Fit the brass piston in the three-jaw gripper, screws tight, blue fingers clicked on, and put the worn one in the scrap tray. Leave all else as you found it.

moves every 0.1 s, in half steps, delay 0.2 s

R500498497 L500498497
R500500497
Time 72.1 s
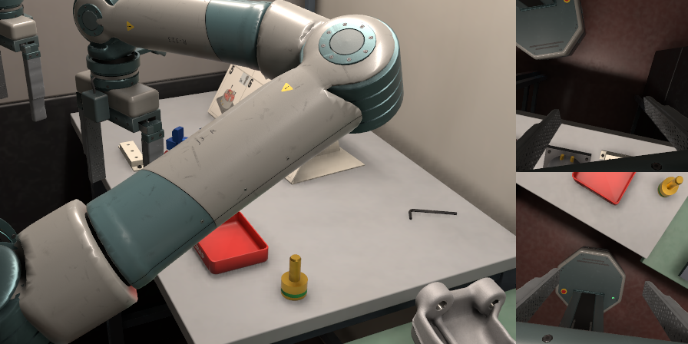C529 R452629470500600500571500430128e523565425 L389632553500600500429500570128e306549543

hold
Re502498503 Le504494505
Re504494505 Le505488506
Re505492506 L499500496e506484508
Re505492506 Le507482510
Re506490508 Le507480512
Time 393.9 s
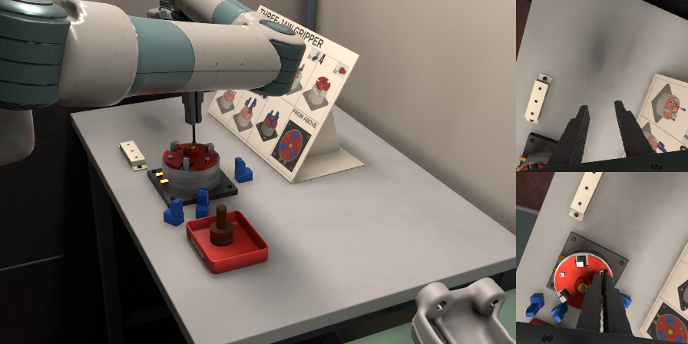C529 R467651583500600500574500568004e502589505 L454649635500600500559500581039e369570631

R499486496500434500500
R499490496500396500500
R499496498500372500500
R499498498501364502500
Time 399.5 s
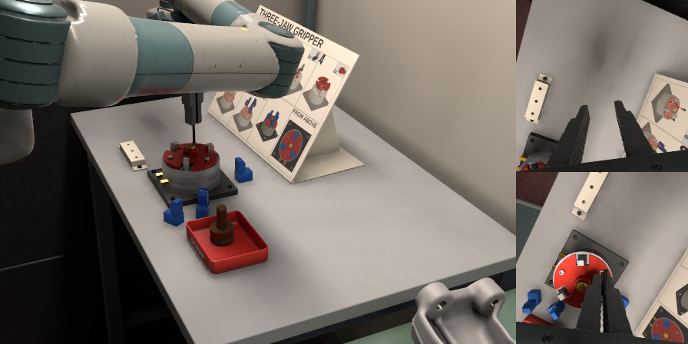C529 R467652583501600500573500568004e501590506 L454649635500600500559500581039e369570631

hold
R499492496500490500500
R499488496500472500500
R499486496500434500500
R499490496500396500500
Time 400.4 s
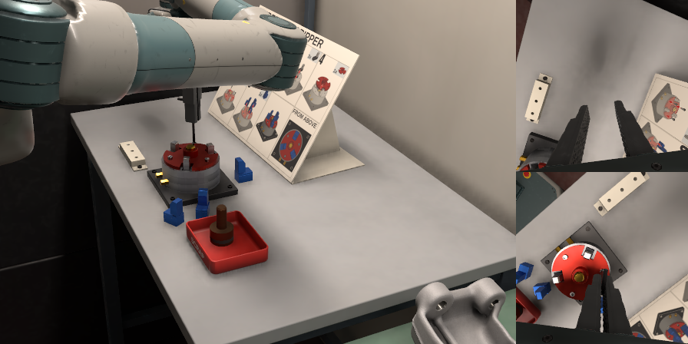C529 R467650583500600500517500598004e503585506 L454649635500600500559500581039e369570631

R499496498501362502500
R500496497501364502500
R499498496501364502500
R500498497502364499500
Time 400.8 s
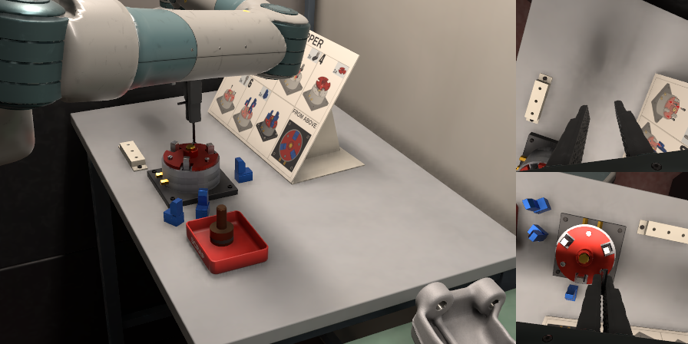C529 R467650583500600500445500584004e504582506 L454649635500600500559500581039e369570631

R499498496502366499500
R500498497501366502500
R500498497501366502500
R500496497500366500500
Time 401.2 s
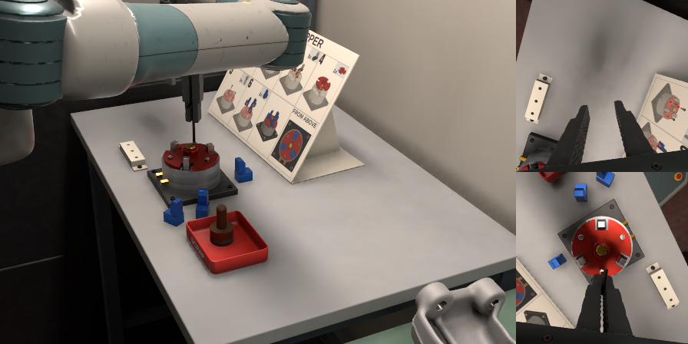C529 R467650583500600500400500505004e505578506 L454649635500600500559500581039e369570631

R499496496500366500500
R498498497500366500500
R499498498500366500500
R499498498500366500500
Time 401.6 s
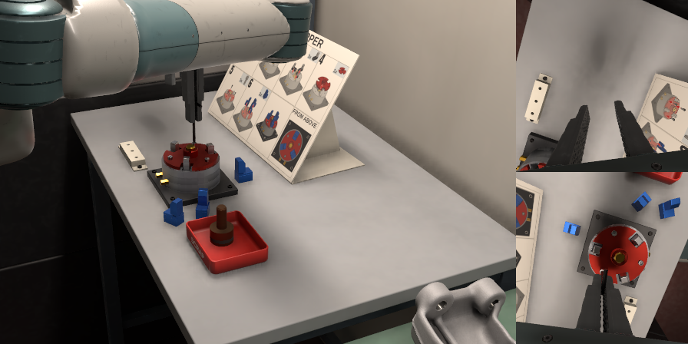C529 R468650583500600500429500430004e505575507 L454649635500600500559500581039e369570631

R500498497500366500500
R500498497501366502500
R500496497501364502500
R499496496500364500500
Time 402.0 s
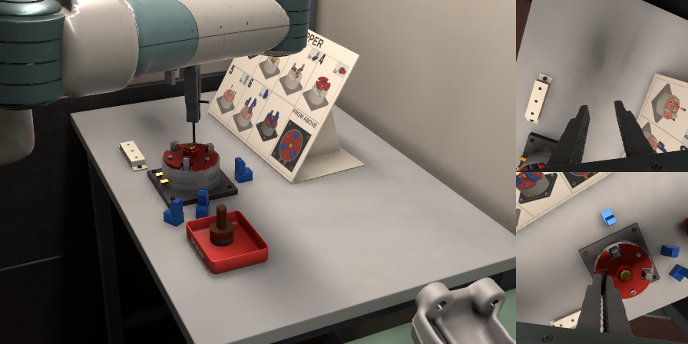C529 R468650583500600500504500400004e505573507 L454649635500600500559500581039e369570631

R498498497500366500500
R498498497500366500500
R499500498500376500500
R500504497502416499500
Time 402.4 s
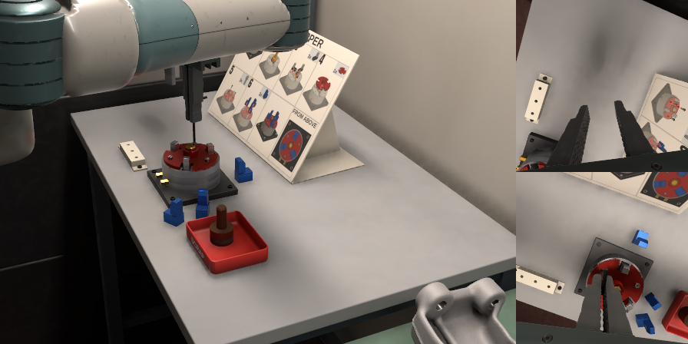C529 R467650583500600499576500436004e505572507 L454649635500600500559500581039e369570631

R499508496502470499500
R499508496500540500500
R500504497500592500500
R500500497500624500500e496520501
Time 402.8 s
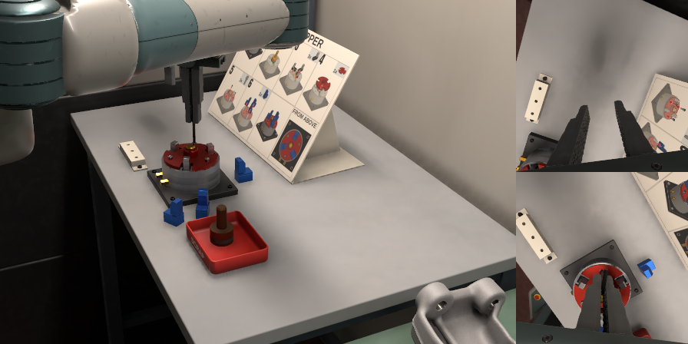C529 R467651583500600500596500473004e505572507 L454649635500600500559500581039e369570631

R500500497500634500500
R500498497500636500500
R499500496500636500500
R499500496500638500500
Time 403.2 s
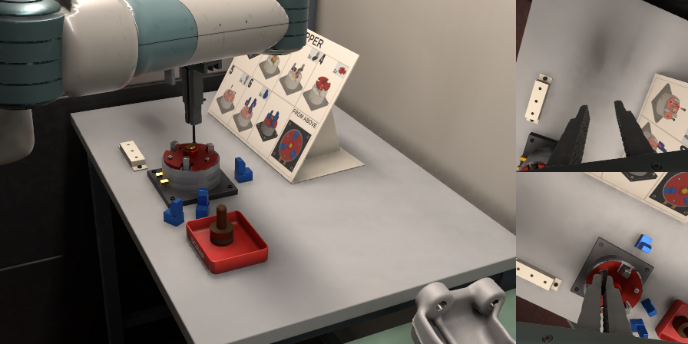C529 R467652583500600499553500415004e504575507 L454649635500600500559500581039e369570631

R499500496500638500500
R499500496500638500500
R499500496500636500500
R499500496500636500500
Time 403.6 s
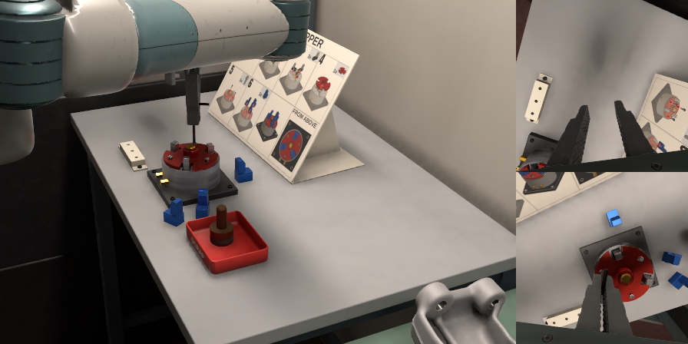C529 R468652583500600500482500402004e505576507 L454649635500600500559500581039e369570631

R499498496500636500500
R499498496500638500500
R499498496500638500500
R499498496500638500500
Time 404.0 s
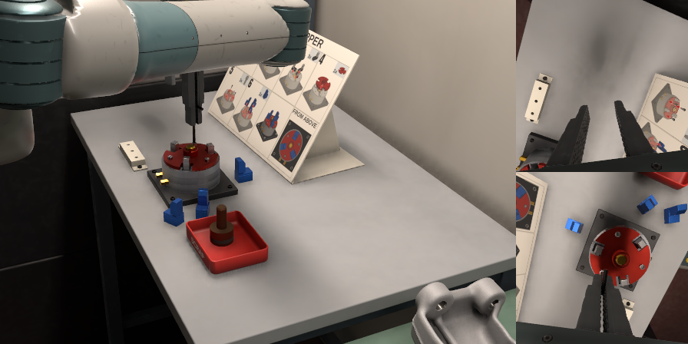C529 R468652583500600500410500457004e505579506 L454649635500600500559500581039e369570631

R498498497500636500500e491526501
R498500497500636500500
R498500497500636500500
R498498497498636501500
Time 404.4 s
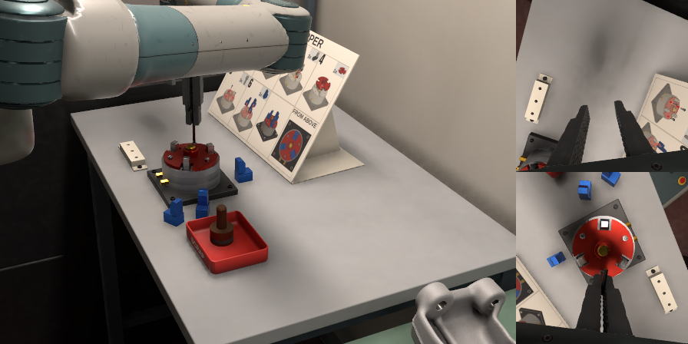C529 R467652583500600501408500540004e504582506 L454649635500600500559500581039e369570631

R498500497498636501500
R499500498500638500500
R498500497500638500500
R498500497500638500500
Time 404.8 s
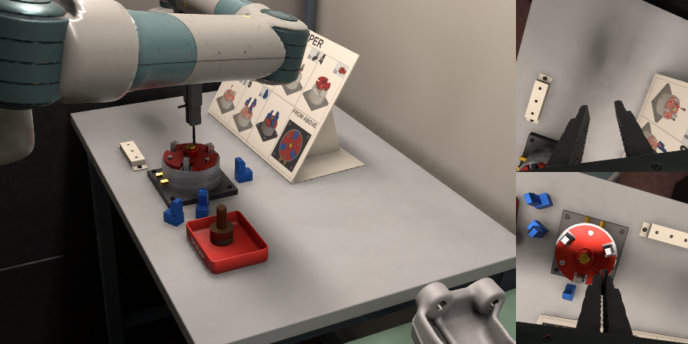C529 R467652583500600500468500595004e503586506 L454649635500600500559500581039e369570631

R499498498500636500500
R499498498500630500500
R500498497500594500500
R500498497500550500500
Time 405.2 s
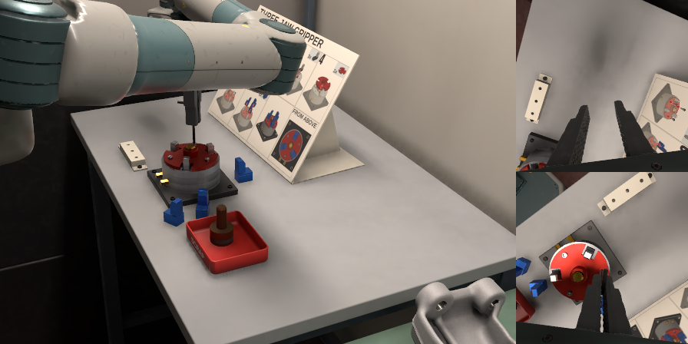C529 R467652583501600500541500591004e502589505 L454649635500600500559500581039e369570631

hold
hold
hold
R499492496502490499500
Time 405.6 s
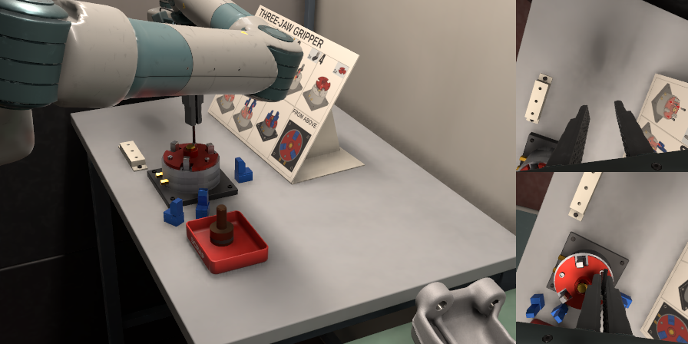C529 R467652583500600499575500566004e501591506 L454649635500600500559500581039e369570631

R499488496502472499500
R499486496500434500500
R499490496500396500500
R499494498501372502500
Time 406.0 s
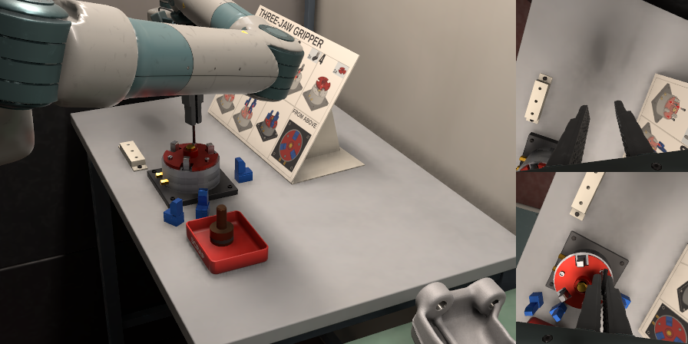C529 R467651583501600500570500571004e501590505 L454649635500600500559500581039e369570631

R499498498501362502500
R500498497501360502500
R499498496501360502500
R499498496500362500500
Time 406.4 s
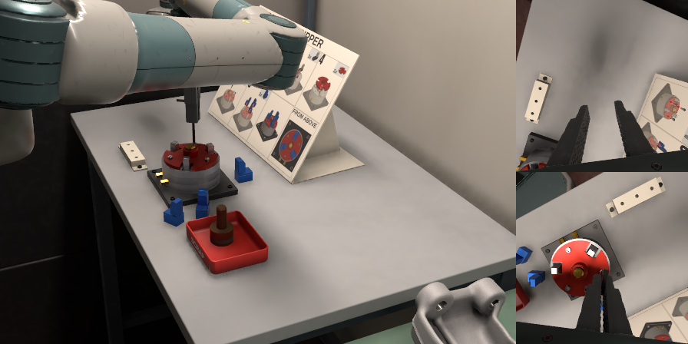C529 R467650583500600500496500600004e503585506 L454649635500600500559500581039e369570631

R500496497502364499500
R500496497501366502500
R500498497501366502500
R500498497501366502500
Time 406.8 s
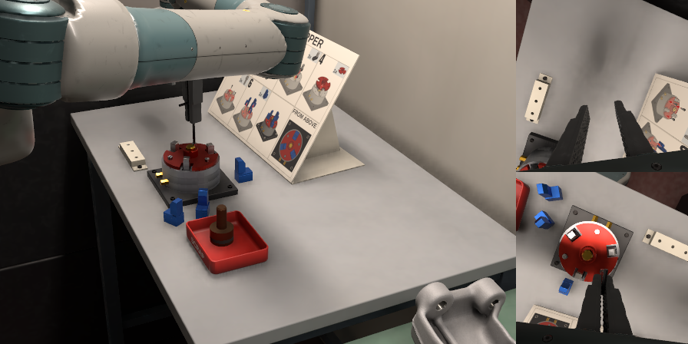C529 R467650583500600500422500563004e504581506 L454649635500600500559500581039e369570631

R499498496500366500500
R499498496500366500500
R500496497500366500500
R499496498501364502500
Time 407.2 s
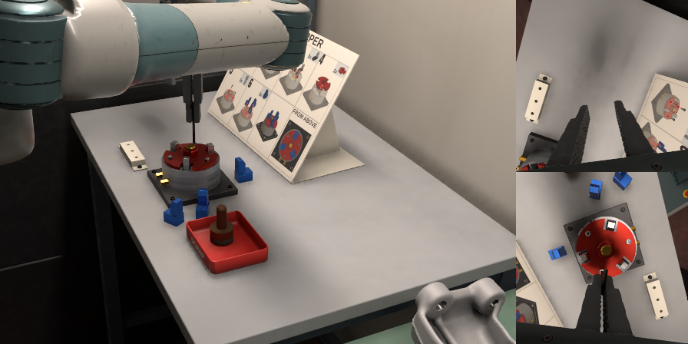C529 R467650583500600500401500485004e505578506 L454649635500600500559500581039e369570631

R499498498501364502500
R500498497500366500500
R500498497500366500500
R498496497500366500500
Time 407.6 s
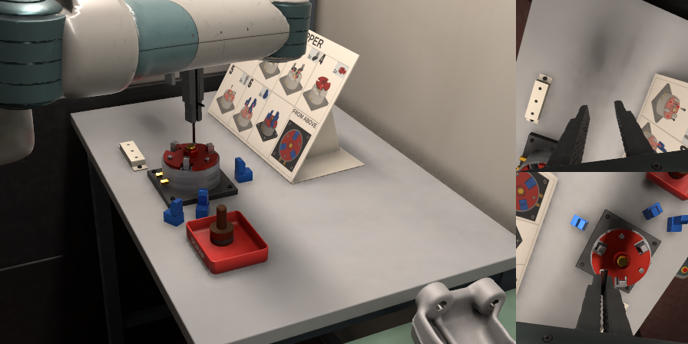C529 R467650583499600500445500417004e505575507 L454649635500600500559500581039e369570631

R498498497500366500500
R498498497501366502500
R500498497501366502500
R500498497500366500500
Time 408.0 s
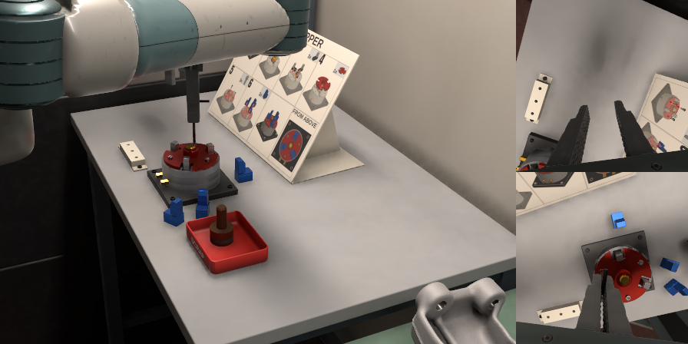C529 R467650583500600499513499401004e505574507 L454649635500600500559500581039e369570631

R500498497500366500500
R498498497500376500500
R498504497502416499500
R498508497502458499500
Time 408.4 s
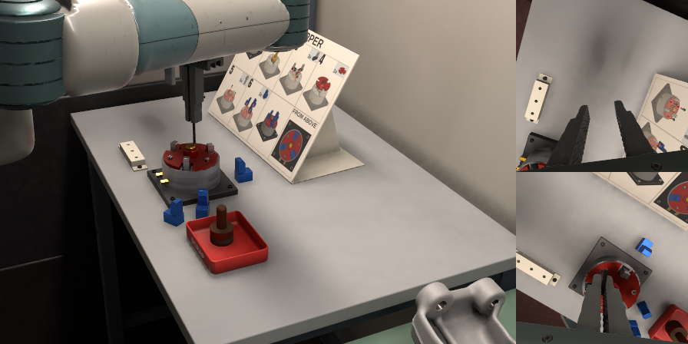C529 R468651583500600499587500452004e504572508 L454649635500600500559500581039e369570631

hold
R500502497
R500500497
hold
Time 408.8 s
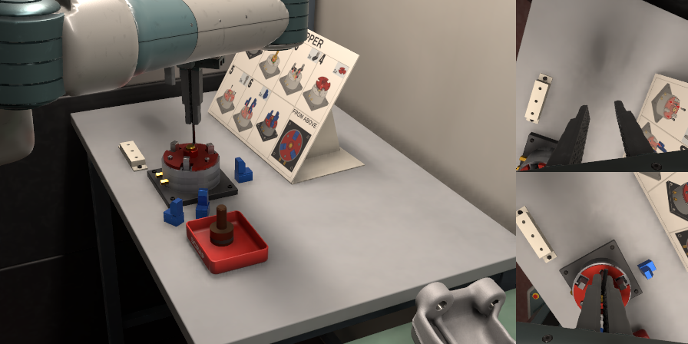C529 R467652583500600500597499477004e504572508 L454649635500600500559500581039e369570631

hold
R500498497500544500500
R500498497500590500500
R500498497500620500500e497516500
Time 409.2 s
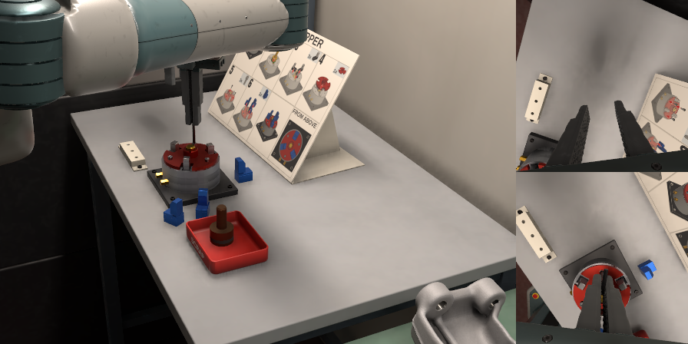C529 R467652583500600499596500471004e504572508 L454649635500600500559500581039e369570631

R500498497502628499500
R500498497502630499500
R499498496502630499500
R499498496500630500500
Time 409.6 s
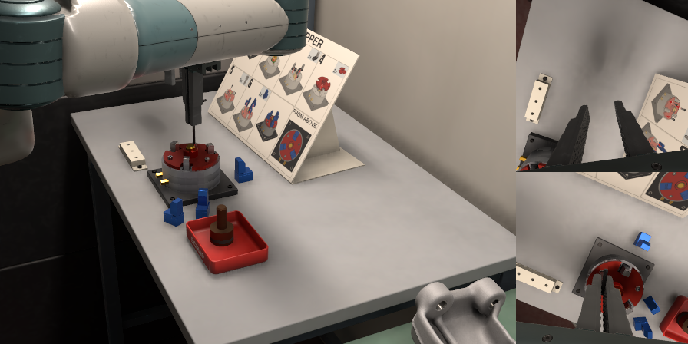C529 R467652583500600499549499413004e504574507 L454649635500600500559500581039e369570631

R499498496500630500500
R499498496500630500500
R499498496500630500500
R499498496500630500500
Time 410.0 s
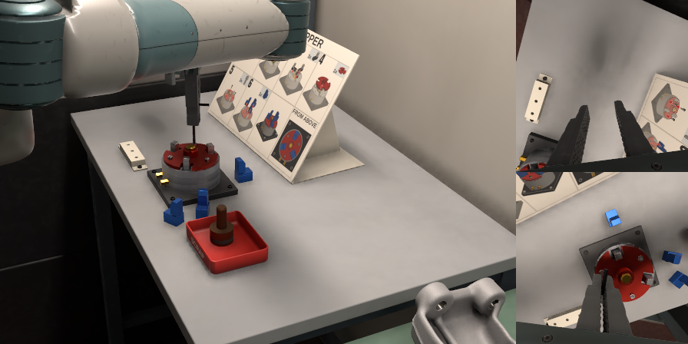C529 R467652583500600500471500404004e504576507 L454649635500600500559500581039e369570631

R499498496500630500500e496522498
R499498496500630500500
R499498496500630500500
R499498496500630500500
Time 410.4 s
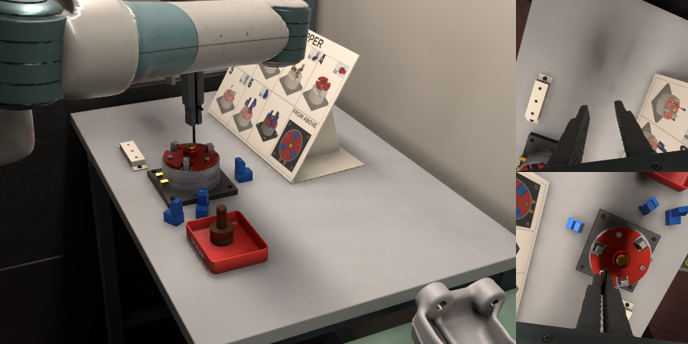C529 R467652583500600500411500454004e505579506 L454649635500600500559500581039e369570631

R499498496500630500500
R499498496500630500500
R498498497500630500500
R498498497500630500500
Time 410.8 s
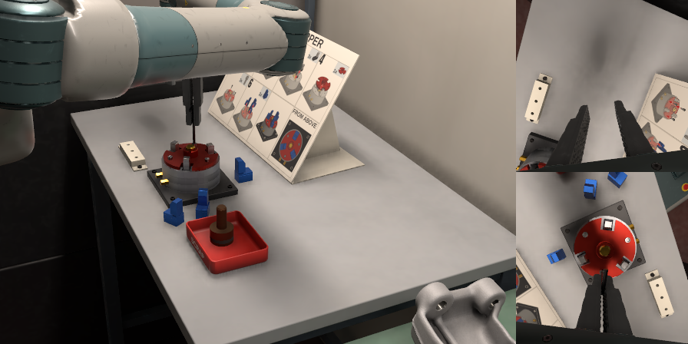C529 R467652583500600501405500532004e504582506 L454649635500600500559500581039e369570631

R498498497500624500500
R498498497500600500500
R498498497498572501500
R498498497498552501500
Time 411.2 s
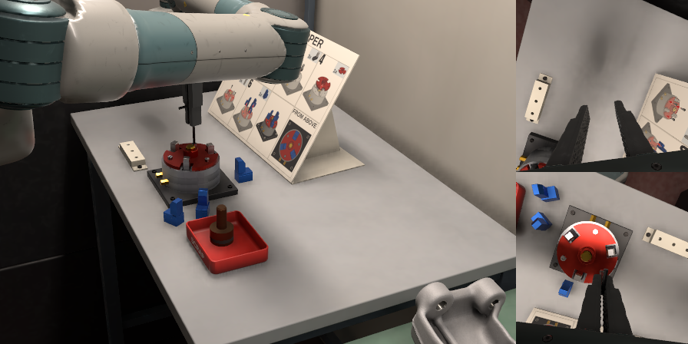C529 R467652583501600501452500588004e504585506 L454649635500600500559500581039e369570631

R499498496500544500500
R499498496500542500500
R499498496500542500500
R499498498500542500500
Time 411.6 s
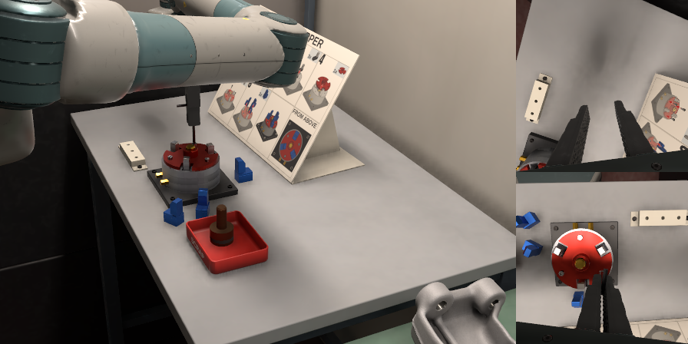C529 R467652583500600500478500597004e503586506 L454649635500600500559500581039e369570631

R499498498500542500500e491516501
R498498497500534500500
R499498496500524500500
R499498496500518500500
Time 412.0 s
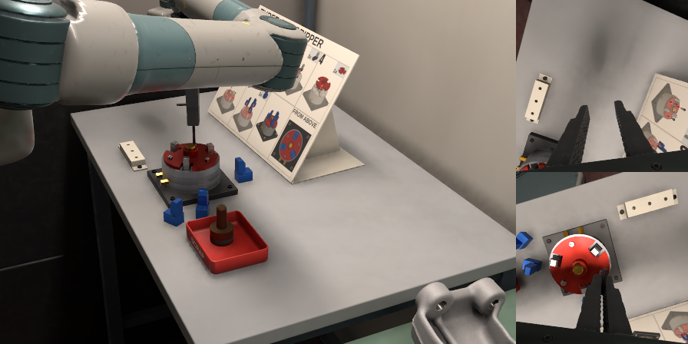C529 R467652583500600500505500600004e502588505 L454649635500600500559500581039e369570631

R499498496500516500500
R498498497500516500500
R498498497500516500500
R498498497498516501500
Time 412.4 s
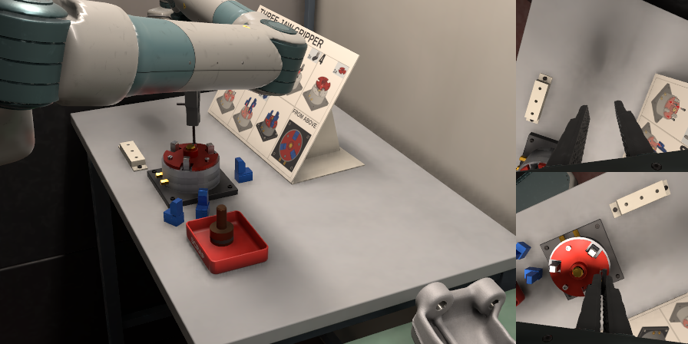C529 R467652583500600501514499599004e502589505 L454649635500600500559500581039e369570631

R499498496498516501500
R499498496500516500500
R499498496500498500500
hold
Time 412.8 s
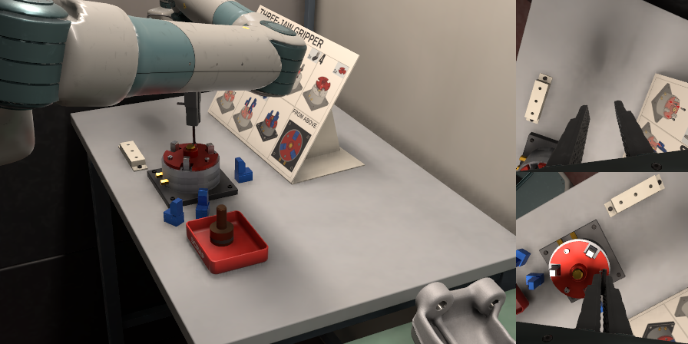C529 R467652583500600500522500597004e502589505 L454649635500600500559500581039e369570631

hold
R499498498500500500500
hold
hold
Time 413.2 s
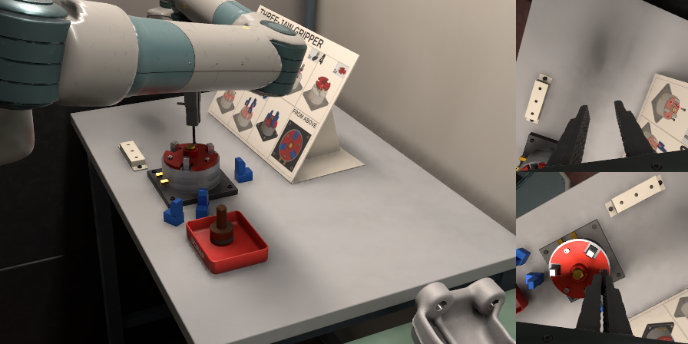C529 R467652583500600500520500598004e502589505 L454649635500600500559500581039e369570631

R499498496500494500500
R499498496500484500500
R499490496500480500500
R499478496501482502500
R500466493506472501500
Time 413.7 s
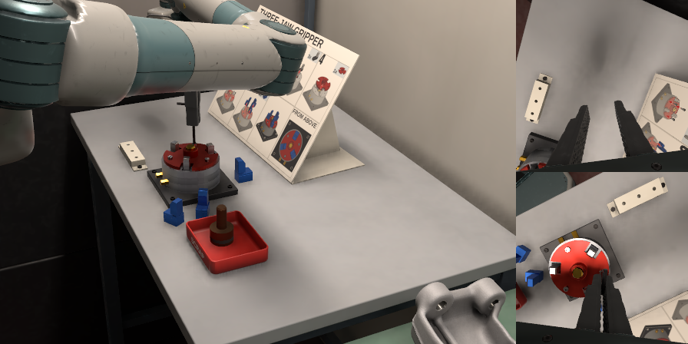C529 R467652583500600500512500599004e502588505 L454649635500600500559500581039e369570631

R500460490512454499500
R501464487519432496500
R501472484523414498500
R500480483525404497500
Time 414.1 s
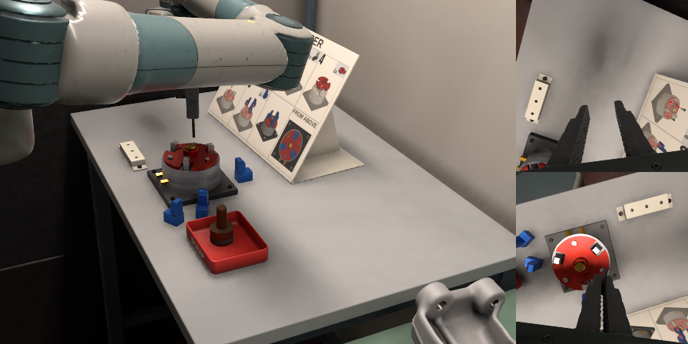C529 R467646582500600506487494599004e507585502 L454649635500600500559500581039e369570631

R499480481526400496500
R497480482528400494500 L502492486499510498500
R496480481527400493500 L509486471494524495496
R496482481528402487500 L517472445487548489500
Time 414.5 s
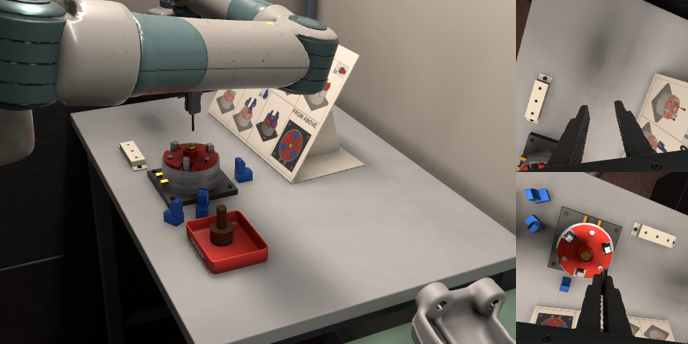C529 R467643579495598521433481572004e515584493 L454649635500600500560500580039e369570631

R498482480533404481500 L527460418481570484497
R499482481536406474500 L531452396476588480500
R500480480537408473500 L533446385474598477500
R499480481536408471500 L533444382472602476500e528504497
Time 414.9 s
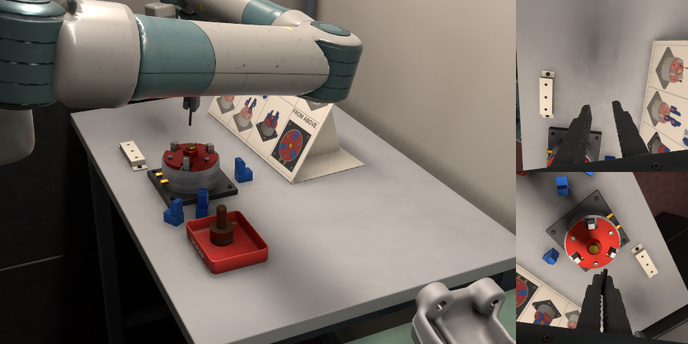C529 R467640577489593534403482517004e522583483 L459643623507599488586500552033e369570631

R499480481538408470500 L533444382473604473495e539502496
R496480481538408467500 L534442384474602464500e536506496
R498480480540412463500 L536442383475598456500
R499478481541416458500 L536440383476594450500
